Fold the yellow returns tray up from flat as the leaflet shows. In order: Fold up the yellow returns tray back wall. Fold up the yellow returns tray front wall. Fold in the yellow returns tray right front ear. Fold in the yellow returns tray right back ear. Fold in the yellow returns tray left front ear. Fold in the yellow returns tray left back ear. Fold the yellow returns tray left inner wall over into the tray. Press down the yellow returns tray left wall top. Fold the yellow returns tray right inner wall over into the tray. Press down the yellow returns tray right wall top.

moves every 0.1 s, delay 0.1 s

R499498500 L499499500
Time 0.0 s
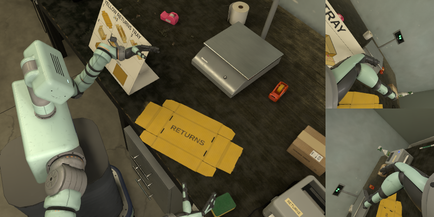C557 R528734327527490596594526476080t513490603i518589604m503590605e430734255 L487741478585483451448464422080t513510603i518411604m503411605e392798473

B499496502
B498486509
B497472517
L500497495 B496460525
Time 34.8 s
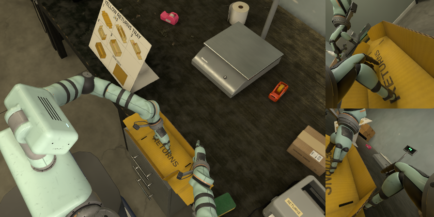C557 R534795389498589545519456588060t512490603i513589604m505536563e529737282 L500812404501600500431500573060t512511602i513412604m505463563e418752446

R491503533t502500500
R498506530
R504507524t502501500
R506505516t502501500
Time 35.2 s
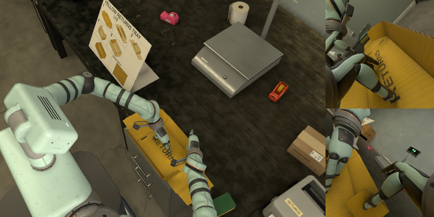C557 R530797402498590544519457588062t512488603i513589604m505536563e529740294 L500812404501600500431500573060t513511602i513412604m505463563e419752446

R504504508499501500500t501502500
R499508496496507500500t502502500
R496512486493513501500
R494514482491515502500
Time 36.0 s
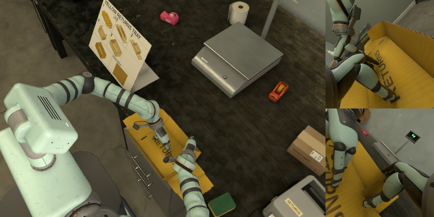C557 R528805397505595532540469586060t515491602i513589604m505537562e526747294 L500812404501600500431500573060t513511602i513412604m505463563e419751446

R487502492508500496500t500499501e487521482
R490504495508500496500t500497500e486522485
R494506497507500497500t499497500e487519489
R497509498
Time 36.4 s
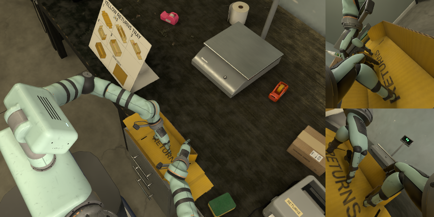C557 R523805394510591541540459582061t514491603i512591603m505537563e521755287 L500812404501600500431500573060t513511602i513412604m505463563e419752446

R498510498i501495502
R499511499 Li503514503
Rt500497499i501493503 L497510501
Rt500495498i501492503
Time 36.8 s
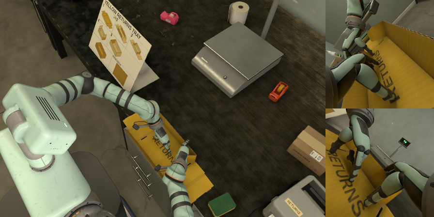C557 R522806393511590543540456581059t513493604i512593602m505536562e519757285 L500812404501600501431500573060t512510602i513412604m505463563e419752446

Rt500494498 Lt500495500
Rt500494498i502490504
Rt500493498i502490504 Lt500496501
hold
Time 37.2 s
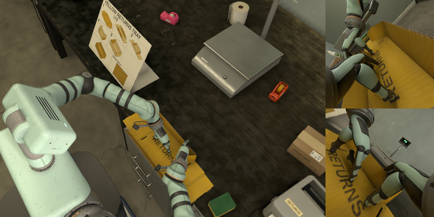C557 R522806393511590543540457581059t513492604i512593602m505536562e519757285 L500812404501600501431500573060t512510602i513412604m505463563e419752446

Rt500493497i502488504 Lt500495501
Rt500492497 Lt501495501
Ri502488504
Rt500491497i502488504
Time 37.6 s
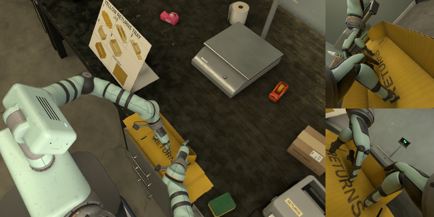C557 R523806393511589543540456580059t513492604i513591603m505536562e519757285 L500812404501600500431500573060t512510602i513412604m505463563e419752446

Rt500490496m499501501
Ri502487504
Rt500490496m500502502
Rt499489496i501486504m500502502
hold
Rt500489496
R499511499501499499500t500488496i502487504m500503503
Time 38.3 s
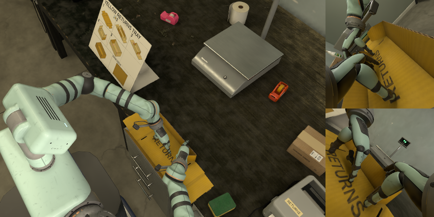C557 R523806393511589543540456580059t513491604i513590603m505536562e519757285 L500812404501600500431500573060t513510602i513412604m505463563e419752446

hold
Rt500488495i502486504
Rt500487495 Lt501496501
Ri502485504
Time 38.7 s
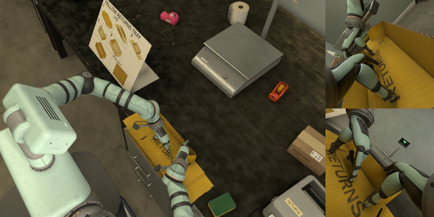C557 R523806393512589544540455580059t513492604i513591603m505536562e519758285 L500812404501600500431500573060t513510602i513412604m505463563e419752446

Ri502485504
Rt500486494m501503502
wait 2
Rt501486494m500502503
Ri503485504 Lt501496501
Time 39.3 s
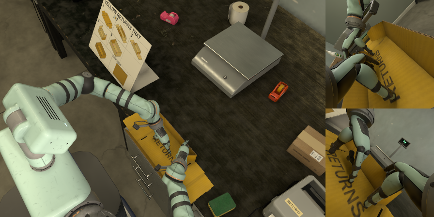C557 R522806394512589544540455580060t512491604i512589603m506537562e519758285 L500812404501600500431500573060t513510602i513412604m505463563e419752446

hold
Rt501485493
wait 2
Ri504485504 L497503498500501501500
Rt501485493 L497494496500501500500
Rt501485493 L495480499498495497500
L492467502495488494500t500502500i500499500
